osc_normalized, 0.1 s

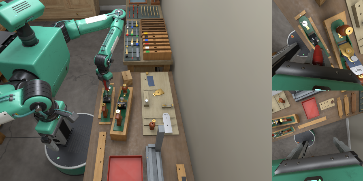R 376 -439 522, 0 0 -100, 0 -100 0, 110. L 371 96 205, -1 0 -100, 84 -54 -1, 27. Base. Camera 687 -718 1116, -9 65 -76, 99 12 -1

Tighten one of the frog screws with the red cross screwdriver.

[0.000, 0.000, 0.000, 0.000, 0.000, 0.000, -1.00, 0.000, 0.000, 0.000, 0.000, 0.000, 0.000, 1.00, 0.000, 0.000, 0.000]
